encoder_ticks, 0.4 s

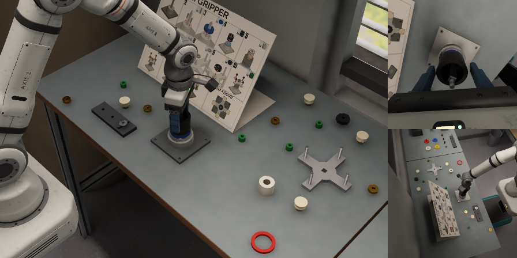R joints 13 25 116 0 40 49, 513 -105 94, -1 0 -100, -88 -47 1, 70. Torso joints 517. Base. Camera -181 -833 1068, 50 49 -71, 70 -72 0
2196,2337,3365,2049,2498,2605,70,517,0,0,2048

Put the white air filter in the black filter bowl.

2196,2329,3360,2049,2511,2606,70,517,0,0,2048
